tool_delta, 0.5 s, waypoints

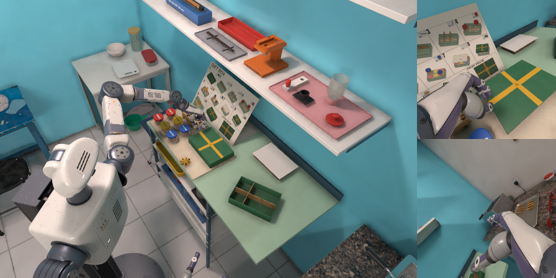R 14 979 345, 68 -3 74, 73 -8 -68, 96, tips 15 -12 123, 21 106 124, 4 106 125, -13 107 122, -28 104 102. L -39 1165 1154, 15 92 -35, -94 2 -35, 13, tips 15 -33 124, 24 -60 125, 6 -61 125, -10 -40 66, -21 -39 59. Camera 1248, 1 74 68, 100 -1 0

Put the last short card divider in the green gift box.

R500500500 L399516470507499477499t500500500r500500499l500500500
